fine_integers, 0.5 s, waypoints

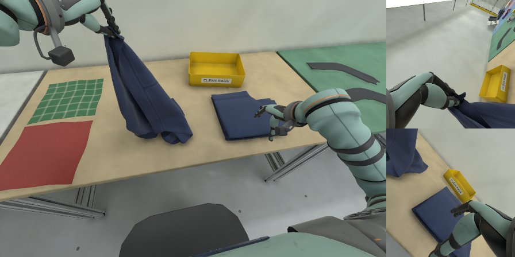R 361 -317 139, 0 0 -100, 100 0 0, 81, tips 13 -10 103, 18 89 104, 3 90 105. L 529 86 386, 56 -25 -79, -53 62 -58, 0, tips 13 -33 106, 18 -43 106, 3 -41 106. Base. Head -12 49. Camera 121 -16 533, 57 -13 -81, -20 -98 2
36134,-31672,13933,-22197,-22199,11,8060,1260,-1032,10331,1784,8896,10429,338,8961,10529,52903,8581,38591,-10160,24055,-6584,0,1305,-3311,10560,1800,-4322,10585,276,-4089,10593,0,0,0,-2012,8482

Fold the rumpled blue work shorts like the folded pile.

36120,-31684,13935,-22199,-22201,8,8060,1258,-1031,10331,1785,8896,10429,337,8961,10529,53894,8283,42328,-12129,22168,-6662,0,1786,-7014,8493,1510,-1807,9179,470,-2864,9845,-3,-27,-2,-2014,8482
